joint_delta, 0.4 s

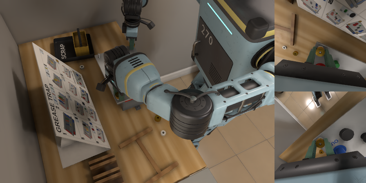R joints 81 58 -79 128 79 -92 87, 342 -245 981, 0 0 -100, 31 95 0, 27. L joints 101 14 -101 86 91 -79 -87, 467 29 981, 0 0 -100, 36 -93 0, 28. Torso joints 506. Base. Camera 559 524 1705, -19 -55 -81, -96 26 5

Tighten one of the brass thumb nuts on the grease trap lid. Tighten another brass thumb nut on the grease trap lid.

R499500501500501500512513 L500500500500500500489513 B500500500
